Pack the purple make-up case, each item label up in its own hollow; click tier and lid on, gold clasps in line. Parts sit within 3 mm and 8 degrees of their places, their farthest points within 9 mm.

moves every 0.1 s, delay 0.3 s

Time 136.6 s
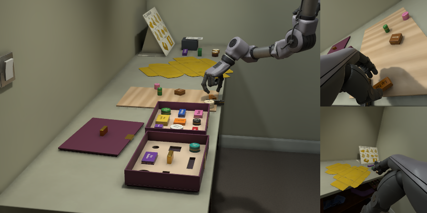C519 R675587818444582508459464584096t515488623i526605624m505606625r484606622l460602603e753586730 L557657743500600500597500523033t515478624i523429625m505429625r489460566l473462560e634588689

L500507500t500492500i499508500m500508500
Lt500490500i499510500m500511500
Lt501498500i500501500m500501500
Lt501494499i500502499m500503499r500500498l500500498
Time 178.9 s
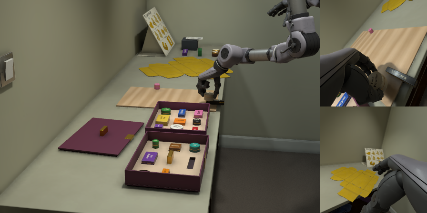C519 R643587818443582507458464583096t515488623i526605624m505606625r484606622l460602603e722586731 L551652719500600500577500436038t514481625i523427626m505428625r489460559l473463555e624584647

L489496478501519500500r500499499l500499499
L489498478501519500500r500499499l500499499
L490500478500518500500t501491499m500504499
L489500479500518500500t501490499l500499499
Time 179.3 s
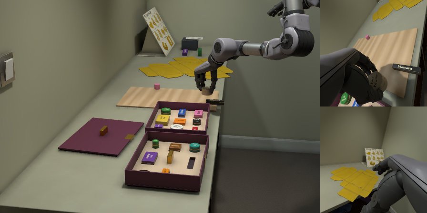C519 R643587818443582507458464583096t515488623i526605624m505606625r484606622l460602603e722586731 L547645711500600499560499420038t514480624i523427626m505428625r488458557l473462552e611579632

L490500480500518500500
L490500480500517500500
L491500483500515500500
L492500486500512499500
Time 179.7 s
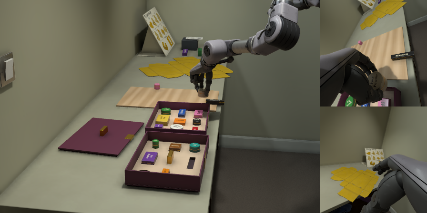C519 R643587818443582507458464583096t515488623i526605624m505606625r484606622l460602603e722586731 L542644702499600500535500406038t514480624i523427626m505428625r488457556l472461551e594568618

L494500489500509499500
L496500492500507500500
L499500496
hold
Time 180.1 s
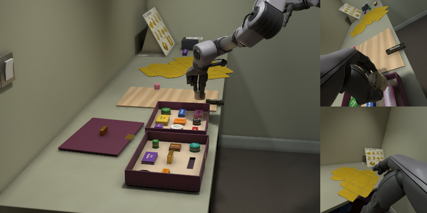C519 R643587818443582507458464583096t515488623i526605624m505606625r484606622l460602603e722586730 L538644695499600500513500401038t514480624i523427626m505428625r488457556l472460551e579557612

hold
hold
B499501500
B497504500
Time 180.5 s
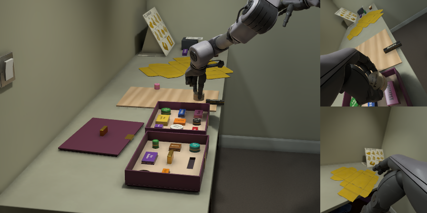C519 R643587818443582507458464583096t515488623i526605624m505606625r484606622l460602603e722586730 L537644692499600500507500400038t514480624i523427626m505428625r488457556l472460551e576553611

B493510500
B489517500
B484524500
B480530501
B477536501
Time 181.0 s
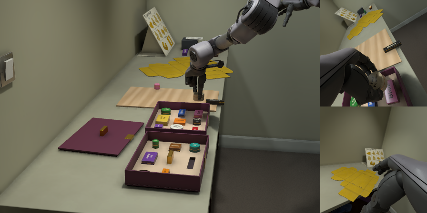C519 R642587816443582507458464583096t515488623i526605624m505606625r484606622l460602603e721586728 L536644691499600500507500400038t514480624i523427626m505428625r488457556l472460551e575554609

B474541501
B470546500
B467549500
B465553501
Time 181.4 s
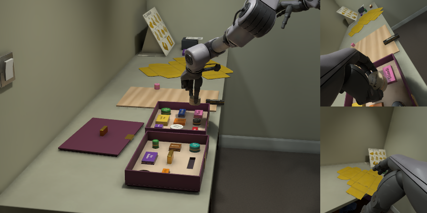C519 R637587802443582507458464583096t515488623i526605624m505606625r484606622l460602603e716586715 L531644677499600500508500400038t514480624i523427626m505428625r488457556l472460551e570554595

B463555501
B462558501
B461560501
B460562501
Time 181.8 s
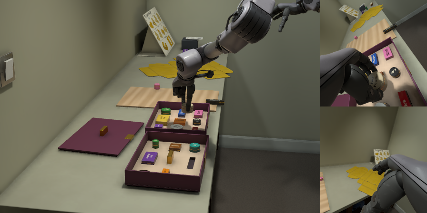C519 R627587779443582507458464583096t515488623i526605624m505606625r484606622l460602603e707586692 L522644653499600500508500400038t514480624i523427626m505428625r488457556l472460551e561554571

B460561500
B461559500
B462557501
Lt502490498 B463556501
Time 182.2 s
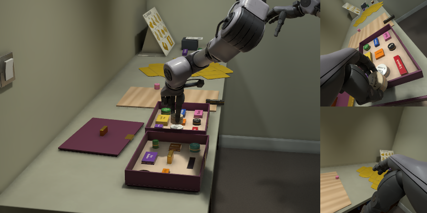C519 R616587750443582507457464583096t515488623i526605624m505606625r484606622l460602603e695586663 L510644624499600500508500400038t514480624i523427626m505428625r488457556l472460551e550554542

B464554501
B467550501
B470546501
B473542500
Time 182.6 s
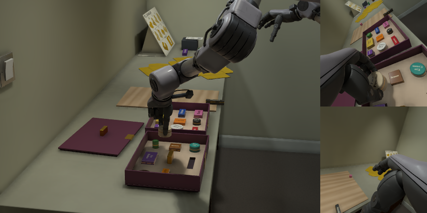C519 R605587722443582506457464583096t515488623i526605624m505606625r484606622l460602603e685586635 L500644596499600500508500400038t514480624i523427626m505428625r488457556l472460551e539554514

B476536500
B479531500
B484524501
B488519500
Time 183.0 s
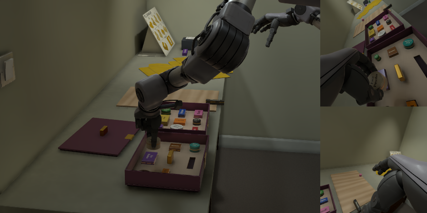C519 R596587699443582506457464583096t515488623i526605624m505606625r484606622l460602603e676586613 L491644573499600500508500400038t515480624i523427626m505428625r488457556l472460551e531554492

B492512500
hold
hold
hold
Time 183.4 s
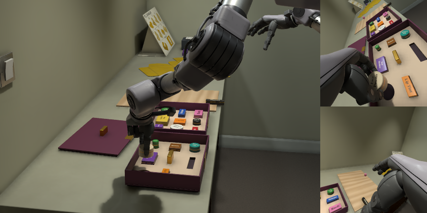C519 R591587686443582506457464583096t515488623i526605624m505606625r484606622l460602603e671586600 L486644560499600500508500400038t515480624i523427626m505428625r488457556l472460551e526554479

hold
hold
hold
hold
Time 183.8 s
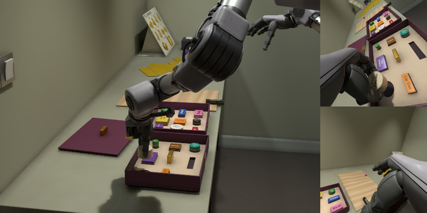C519 R591587686443582506457464583096t515488623i526605624m505606625r484606622l460602603e671586599 L486644559499600500508500400038t515480624i523427626m505428625r488457556l472460551e525554478

L497509502
L494519503500501500500
L496525503
L498525501
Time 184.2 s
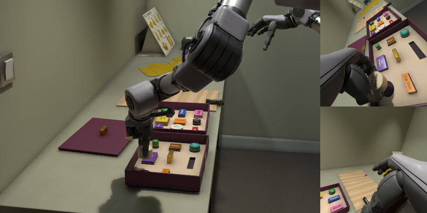C519 R590587685443582506457464583096t515488623i526605624m505606625r484606622l460602603e671586599 L486645559499600500508500400038t515480624i523427626m505428625r488457556l472460551e525554478

L500520500t500488498i500507499m500505499
L500515500t500487498
L500509500500500500500i500508499m500506499
L500505500t501491498i500506499m500504499
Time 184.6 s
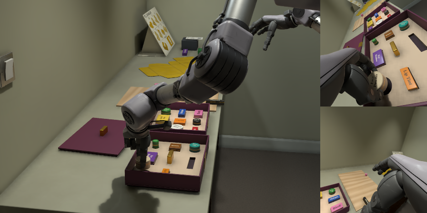C519 R590587685443582506457464583096t515488623i526605624m505606625r484606622l460602603e670586599 L484655560500600500508500400038t515480624i523427626m505428625r488457556l472460551e529563484

hold
L500500500t501491499i500505499
hold
hold
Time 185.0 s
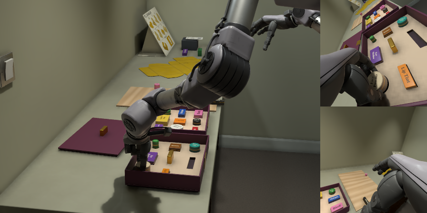C519 R590587685443582506457464583096t515488623i526605624m505606625r484606622l460602603e671586599 L484659560500600500507500400038t514480624i523427626m505428625r488457556l472460551e531566487

hold
hold
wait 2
L500500501
L500502501
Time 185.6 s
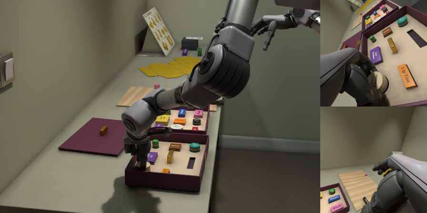C519 R590587685443582506457464583096t515488623i526605624m505606625r484606622l460602603e671586599 L484658560500600500507500400038t514480625i523427626m505428625r488457556l472460551e531566487

L500503500t502491498m500503499
L501504500
L501505500
L500506500m500504499
L500504500t501490498
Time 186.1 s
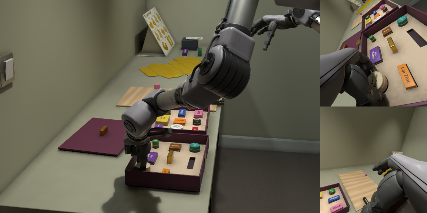C519 R590587685443582506457464583096t515488623i526605624m505606625r484606622l460602603e671586599 L484659560500600500507500400038t514480624i523427626m505428625r488457556l472460551e532567487

hold
L500500500
hold
hold
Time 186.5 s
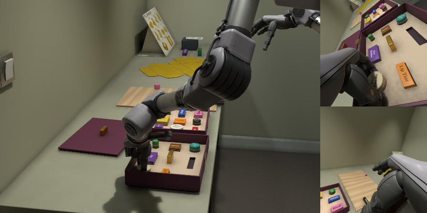C519 R590587685443582506457464583096t515488623i526605624m505606625r484606622l460602603e671586599 L485661560500600500507500400038t515480624i523427626m505428625r488457556l472460551e532568489

L500501500t500495500i500503500m500502500
Lt500500501i500501500m500501500
L500500500t500501500i500499500m500499500
L499499500
Lt500500499i500498500m500498500
L500499500t500501500
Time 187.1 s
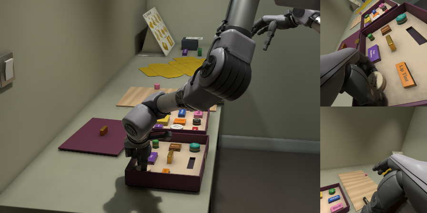C519 R590587685443582506457464583096t515488623i526605624m505606625r484606622l460602603e671586599 L485662560500600500507500400040t515482625i523426626m505427626r488457556l472460551e533568489

Lt500505500i500495500m500495500
Lm500494500r500502505l500501504
Lt500503500r500501505
L500498500r500500506l500501504
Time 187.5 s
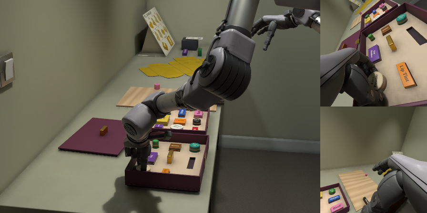C519 R590587685443582506457464583096t515488623i526605624m505606625r484606622l460602603e671586599 L484661560500600500507500400042t515482624i523424626m505425626r488457556l472460551e532568489

L500492500r500501506l500501504
L500483501t500497501i500503500m500503500r500501505l500501505
L500473503t500495501i500505500m500505500
L501469511500501499500t500499500i500501500m500501500
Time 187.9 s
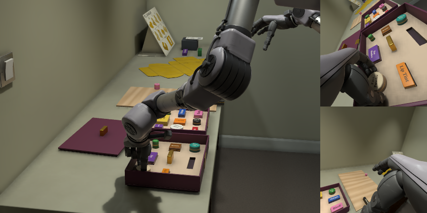C519 R590587685443582506457464583096t515488623i526605624m505606625r484606622l460602603e671586599 L485661560500600500508500400051t515486624i523420626m505420626r488458562l473461555e532568489

L502475529500502499500t501494499i500503499m500503499l500500499
L503485546500503500500t500498500m500502500l500501500
L505494556500504500500t500496499i500503499m500503499
L505498557500504500500t500493499i500505500m500504499r500500498l500500499
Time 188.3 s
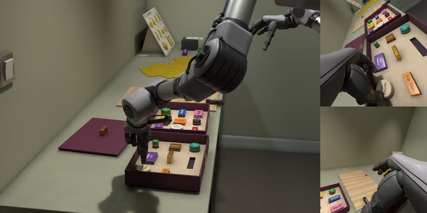C519 R590587685443582506457464583096t515488623i526605624m505606625r484606622l460602603e671586599 L485649564500600500506500400045t515483625i523423626m505423626r489460566l473462560e529562484

L504499557500504500500t500501500i500500501m500501500r500501500l500499500
L504500557500504500500m500499501
L504500557500503500500l500500501
L505500557500503500500i500499500m500499500r500500501
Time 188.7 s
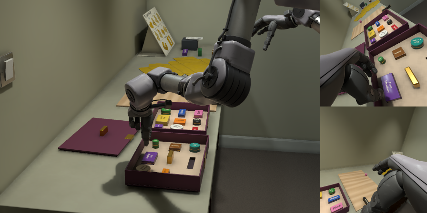C519 R590587685443582506457464583096t515488623i526605624m505606625r484606622l460602603e670586599 L487647587500600500501500400035t515477624i523428625m505427624r489459565l473463559e535576500

L505500556500504500500
L504499557500504500500
L504499556500504500500
L504500552500503501500
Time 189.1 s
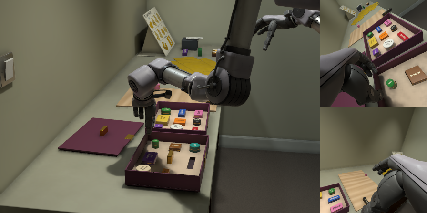C519 R590587685443582507457464583096t515488623i526605624m505606625r484606622l460602603e670586599 L489647611500600500496500400040t515481624i523426626m505425625r489460566l473462560e540587527

L504500546500503501500
L503499539500503500500
L502499530
L501500522500501500500
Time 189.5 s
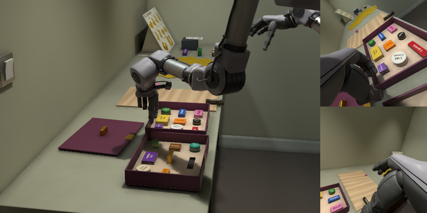C519 R590587685443582507457464583096t515488623i526605624m505606625r484606622l460602603e670586599 L491647635500600500490500400041t515481624i523425626m505425625r489460566l473462560e542587552

L501501511
L500500504
hold
hold
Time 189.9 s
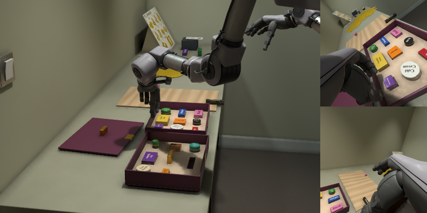C519 R591587685443582506457464583096t515488623i526605624m505606625r484606622l460602603e670586599 L492647646501600499488499401041t515481624i523425626m505425625r489460566l473462560e540584566

B501499500
B504497500
B509493500
B515488500
B522483500
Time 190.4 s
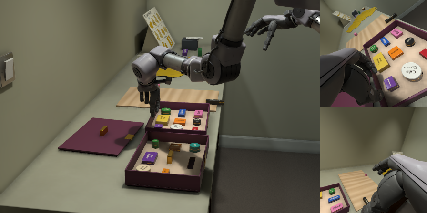C519 R590587685443582506457464583096t515488623i526605624m505606625r484606622l460602603e671586599 L492647647500600499488499401041t515481624i523425626m505425625r489460566l473462560e540584567

B528479500
B533475500
B539471500
B543468500
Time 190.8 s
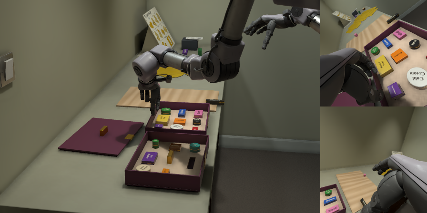C519 R591587693443582506457464583096t515488623i526605624m505606625r484606622l460602603e671586607 L492647654500600499488499401041t515481624i523425626m505425625r489460566l473462560e541584574

B546465500
B549462501
B553460501
B556457500
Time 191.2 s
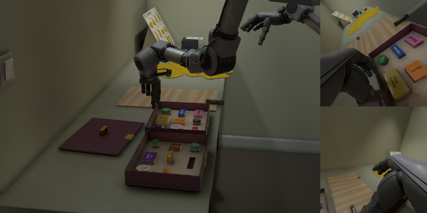C519 R591587713443582506457464583096t515488623i526605624m505606625r484606622l460602603e671586627 L492647675500600499488500401041t515481624i523425626m505425625r489460566l473462560e541584594

B557457500
B558456500
L500500500 B557457500
B558456500
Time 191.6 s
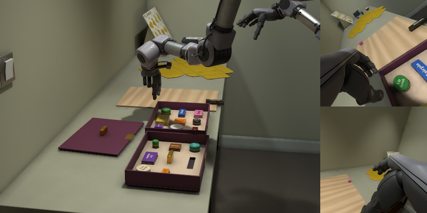C519 R592587741443582506457464583096t515488623i526605624m505606625r484606622l460602603e672586655 L493647703500600500488500401041t515481624i523425626m505425625r489460566l473462560e542584622

B555458500
B554459500
B551461501
B547464501
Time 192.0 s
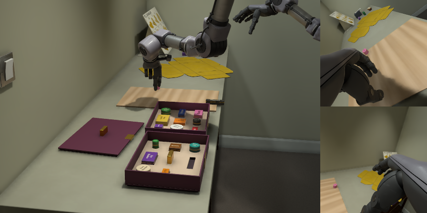C519 R592587773443582506457464583096t515488623i526605624m505606625r484606622l460602603e673586686 L494647734500600500488500401041t515481624i523425626m505425625r489460566l473462560e543584653

B544467500
B539471500
B535474500
B529477500
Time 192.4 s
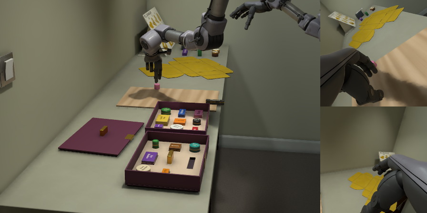C519 R593587801443582506457464583096t515488623i526605624m505606625r484606622l460602603e673586714 L494647761500600499488499401041t515481624i523425626m505425625r489460566l473462560e543584681

B523482500
B517487500
B512492500
B505496500
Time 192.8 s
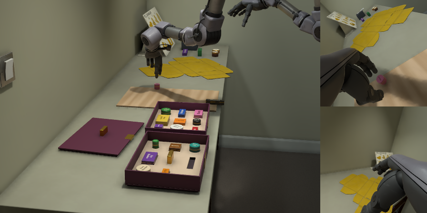C519 R593587820443582506457464583096t515488623i526605624m505606625r484606622l460602603e674586734 L495647781500600499488500401041t515481624i523425626m505425625r489460566l473462560e544584701

hold
hold
hold
hold
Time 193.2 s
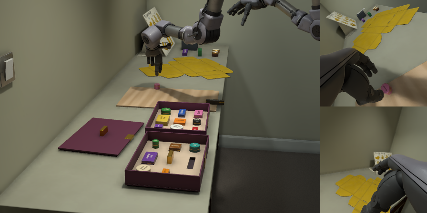C519 R593587827443582506457464583096t515488623i526605624m505606625r484606622l460602603e674586740 L495647788500600499488499401041t515481624i523425626m505425625r489460566l473462560e544584707

hold
hold
L499506500
L499512501
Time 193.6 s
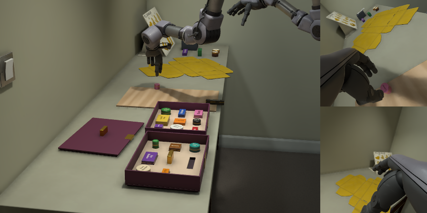C519 R594587826443582506457464583096t515488623i526605624m505606625r484606622l460602603e674586740 L495647787500600499488499401041t515481624i523425626m505425625r489460566l473462560e544584707

L499516501
L498516502
L498514501501500501500
L499510501
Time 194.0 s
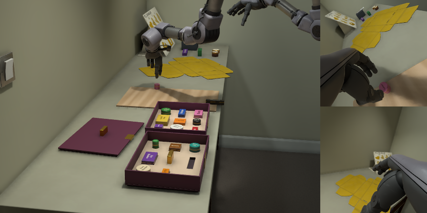C519 R594587826443582506457464583096t515488623i526605624m505606625r484606622l460602603e674586740 L495650788501600499488499401041t515481624i523425626m505425625r489460566l473462560e543583708

hold
L500501500
hold
hold
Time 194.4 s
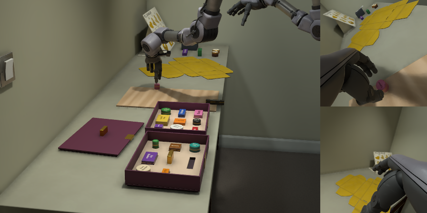C519 R594587826443582506457464583096t515488623i526605624m505606625r484606622l460602603e674586740 L494656788500600500488500401041t515481624i523425626m505425625r489460566l473462560e542582709

hold
L499506500
L499511500
L500514499
L500513499t500498500i500503500m500501500
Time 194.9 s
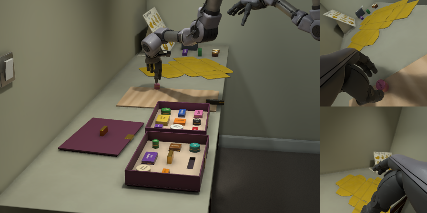C519 R594587826443582506457464583096t515488623i526605624m505606625r484606622l460602603e674586740 L494656788500600500488500401041t515481624i523425626m505425625r489460566l473462560e542582709

L500510500t500494500i499506500m500505500
L500506501t500491500i499509500m500508500
L500503500t500490500i499506500m500511500
Lt500496500i499506500m500505500
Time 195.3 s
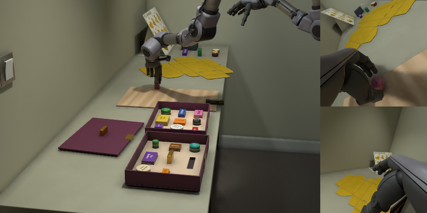C519 R594587826443582506457464583096t515488623i526605624m505606625r484606622l460602603e674586740 L494661788500600500488500401039t515480624i523427626m505426625r489460566l473462560e540581711

Lt500496500m500505500
Lt500497499i500504499m500500499r500500499
Lt501491497i500505498m500502498r500500497l500500498
Lt502487496i500506498m500504498
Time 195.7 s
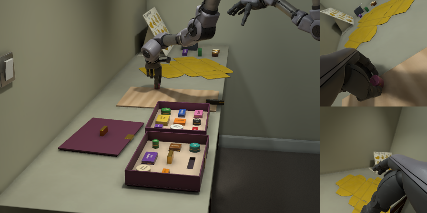C519 R594587826443582506457464583096t515488623i526605624m505606625r484606622l460602603e674586740 L494662788500600500488500401023t515473625i522434626m505435625r489460566l473462560e540581712

Lr500500497l500500497
Li499508498m500505499r500500497
L500496500t501489497r500500497l500500498
L500489500r500500497l500500498
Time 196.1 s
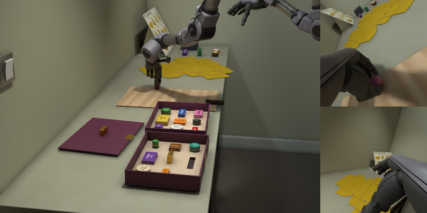C519 R594587826443582506457464583096t515488623i526605624m505606625r484606622l460602603e674586740 L494662788500600500488500401021t515471624i522435625m505435624r489460564l473462558e540581712

L500480500r500500497l500500498
L500471501
L500467493499501499500r500499498l500499498
L500469478
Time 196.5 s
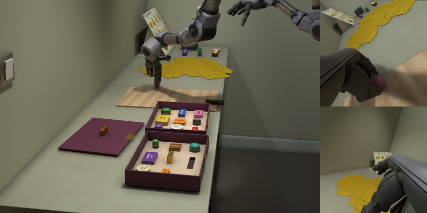C519 R594587826443582506457464583096t515488623i526605624m505606625r484606622l460602603e674586740 L494659788500600500488500401020t515471624i522435625m505436625r489460560l473462555e540582711

L500478462500501500500
L500488451r500499499l500499498
L500496447500501499500
L500500446
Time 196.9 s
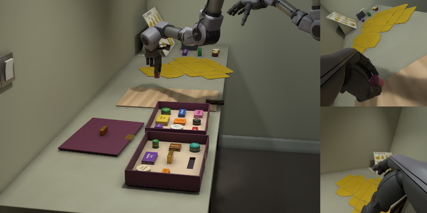C519 R594587826443582506457464583096t515488623i526605624m505606625r484606622l460602603e674586740 L494646782500600500487500401020t515471624i522435625m505436625r488459558l473461553e543584704

L500501445500502499500r500499499l500499499
L500501447
L499500446
L499500446499501499500
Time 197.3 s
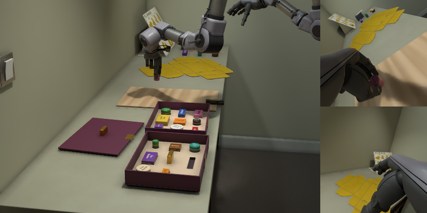C519 R594587826443582506457464583096t515488623i526605624m505606625r484606622l460602603e674586740 L494644759500600500486500401020t515471624i522435625m505436625r488458557l472461551e544588682

L500501447499502499500
L500501446
L500500448500501499500
L499500450
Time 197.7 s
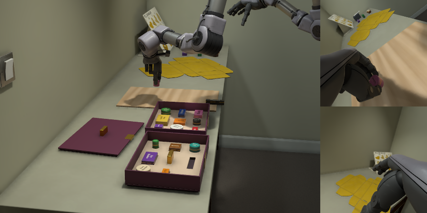C519 R594587826443582506457464583096t515488623i526605624m505606625r484606622l460602603e674586740 L494644736501600499484500401020t515471624i522435625m505436625r488458556l472460551e540583657

L499500454500501500500
L500500460500501500500
L500500467
L500501474500501500500
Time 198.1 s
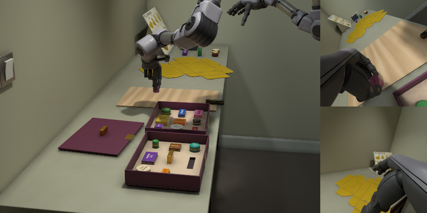C519 R594587826443582506457464583096t515488623i526605624m505606625r484606622l460602603e674586740 L493644714501600499482499402020t515471624i522435625m505436625r488458556l472460551e532569633

L500501483
hold
hold
L500500500
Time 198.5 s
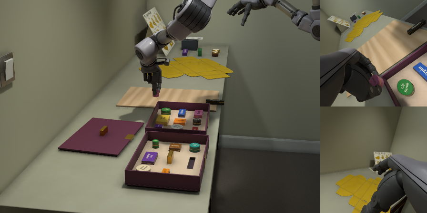C519 R594587826443582506457464583096t515488623i526605624m505606625r484606622l460602603e674586740 L493644701501600499481500402020t515471624i522435625m505436625r488458556l472460551e525554621

hold
B498501500
B494503500
B487506500
